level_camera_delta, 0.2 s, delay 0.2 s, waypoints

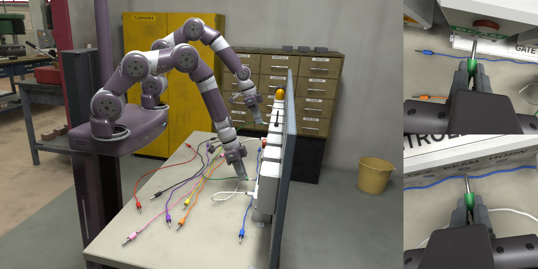R 172 538 1003, 39 91 -12, -28 -1 -96, 13. L 266 391 1251, 39 92 -11, -28 0 -96, 13. Base. Camera 591, 1 35 94, 100 -2 0

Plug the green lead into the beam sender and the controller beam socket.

R506499499500500500487 L506500499500500500487 B500500500
